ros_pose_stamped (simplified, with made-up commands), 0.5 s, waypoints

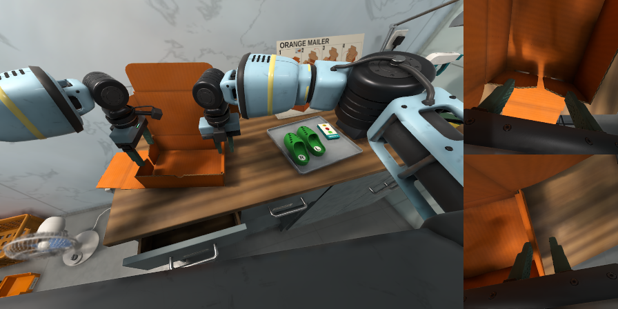R 524 -39 98, -1 -13 -99, -10 -99 13, 29. L 553 227 95, -1 -1 -100, -99 11 1, 86. Base. Head -8 50. Camera 176 -11 481, 64 -9 -77, -14 -99 0
right_pose: {position: {x: 0.5239, y: -0.0391, z: 0.0983}, orientation: {x: 0.996, y: -0.052, z: -0.002, w: 0.066}}
right_gripper: {position: 0.0293}
left_pose: {position: {x: 0.5526, y: 0.2268, z: 0.0948}, orientation: {x: 0.668, y: -0.744, z: -0.001, w: 0.005}}
left_gripper: {position: 0.0858}
base: {forward: 0.0000, left: 0.0000, turn_left: 0.000}
head: {pan: -0.139, tilt: 0.873}

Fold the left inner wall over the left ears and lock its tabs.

right_pose: {position: {x: 0.5248, y: -0.0404, z: 0.0873}, orientation: {x: 0.996, y: -0.052, z: -0.003, w: 0.072}}
right_gripper: {position: 0.0304}
left_pose: {position: {x: 0.5387, y: 0.2574, z: 0.1210}, orientation: {x: 0.763, y: -0.646, z: -0.001, w: 0.016}}
left_gripper: {position: 0.0603}
base: {forward: 0.0001, left: -0.0001, turn_left: 0.000}
